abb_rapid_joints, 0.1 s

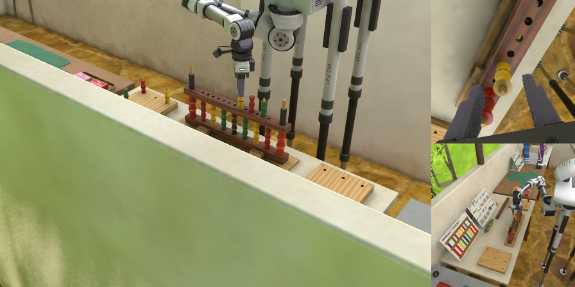R joints 70 105 -72 139 -67 90 -59, 538 20 238, 0 0 -100, -76 -65 0, 44. Torso joints 683. Base. Camera 1873 991 1139, -64 -52 -57, -63 78 0
MoveAbsJ [69.6,105.5,-72.3,138.6,-66.8,89.6,-59.0], vmax, fine, tool0;
g_MoveTo 44.0;
Set_torso [683.4];
Set_base [0.0,0.0,0.0];

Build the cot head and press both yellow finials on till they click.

MoveAbsJ [74.2,105.1,-67.8,137.3,-63.6,93.2,-63.5], vmax, fine, tool0;
